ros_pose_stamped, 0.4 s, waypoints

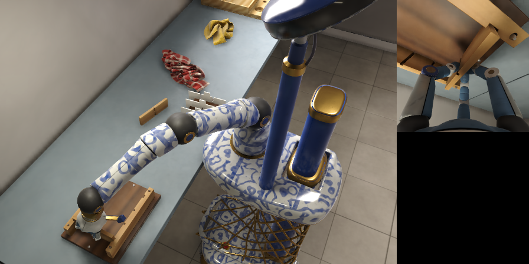R 399 559 77, 25 -2 -97, 1 100 -1, 5, tips 0 -14 145, 5 7 143, -5 7 142. Base. Camera -184 900 1232, 30 -58 -76, -89 -46 -1
pose: {position: {x: 0.3986, y: 0.5594, z: 0.0768}, orientation: {x: 0.006, y: 0.992, z: -0.007, w: 0.128}}
gripper: {position: 0.0055}
thumb: {thumb_x: 0.0000, thumb_y: -0.0142, thumb_z: 0.1451}
index: {index_x: 0.0053, index_y: 0.0072, index_z: 0.1425}
middle: {middle_x: -0.0052, middle_y: 0.0074, middle_z: 0.1422}
base: {forward: 0.0000, left: 0.0000, turn_left: 0.000}

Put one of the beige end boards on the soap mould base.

pose: {position: {x: 0.3983, y: 0.5596, z: 0.0666}, orientation: {x: 0.006, y: 0.992, z: -0.007, w: 0.128}}
gripper: {position: 0.0179}
thumb: {thumb_x: 0.0000, thumb_y: 0.0113, thumb_z: 0.1287}
index: {index_x: -0.0174, index_y: -0.0101, index_z: 0.1215}
middle: {middle_x: 0.0167, middle_y: -0.0097, middle_z: 0.1222}
base: {forward: 0.0000, left: 0.0001, turn_left: 0.000}
